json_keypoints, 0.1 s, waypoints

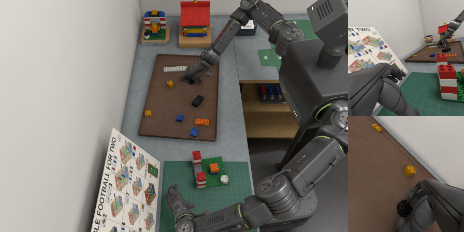R 432 -406 4, 0 0 -100, 96 -30 0, 28, tips 13 11 91, 13 67 91, 5 36 62, -9 34 55, -18 33 50. L 577 228 66, -28 -51 -81, -56 78 -29, 81, tips 13 10 103, 18 -89 104, 3 -90 105, -11 -90 102, -24 -88 86. Base. Camera 626 634 1093, -5 -61 -79, -99 14 -5
{"right": {"points": [432.7, -405.9, 123.6, 409.5, -399.3, 3.6, 455.3, -413.5, 3.6], "thumb": [13.1, 11.2, 90.8], "index": [13.0, 67.0, 91.2], "middle": [5.4, 36.4, 62.2], "ring": [-8.7, 33.6, 55.5], "little": [-18.1, 33.0, 50.0]}, "left": {"points": [610.9, 288.8, 163.1, 549.2, 266.6, 50.7, 605.3, 188.5, 80.4], "thumb": [12.6, 10.4, 103.3], "index": [17.7, -89.1, 104.2], "middle": [3.3, -89.5, 105.2], "ring": [-10.5, -90.1, 102.1], "little": [-23.6, -87.9, 85.7]}, "base": [0.0, 0.0, 0.000]}

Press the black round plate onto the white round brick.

{"right": {"points": [431.8, -405.9, 117.6, 409.0, -399.5, -2.5, 454.8, -413.3, -2.4], "index": [13.0, 66.2, 90.9], "middle": [5.4, 36.5, 61.9], "ring": [-8.6, 33.7, 55.8], "little": [-17.5, 33.3, 50.1]}, "left": {"points": [610.1, 288.8, 163.9, 548.4, 267.0, 51.4, 604.7, 188.9, 80.7], "thumb": [12.7, 10.4, 103.3], "index": [17.7, -89.0, 104.3]}, "base": [0.5, -0.8, 0.001]}
